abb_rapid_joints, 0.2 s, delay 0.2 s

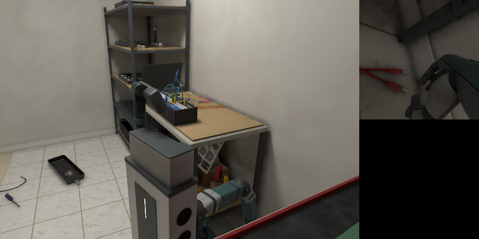R joints -1 89 71 -23 -26, 685 9 76, 14 -26 -95, 93 37 4, 14, tips 17 27 106, 17 67 108, 6 43 74. Torso joints 143. Base. Camera -482 -572 1339, 60 72 -35, 77 -64 0
MoveAbsJ [-1.0,88.8,71.5,-22.7,-26.3], vmax, fine, tool0;
g_MoveTo 13.5;
Set_thumb [17.2,26.8,106.3];
Set_index [17.3,67.4,107.7];
Set_middle [6.4,43.4,74.4];
Set_torso [142.5];
Set_base [0.0,0.0,0.0];

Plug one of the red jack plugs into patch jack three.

MoveAbsJ [-1.2,92.3,66.1,-19.8,-27.0], vmax, fine, tool0;
Set_thumb [17.2,26.6,106.7];
Set_index [16.8,66.8,107.7];
Set_middle [6.4,43.5,73.9];
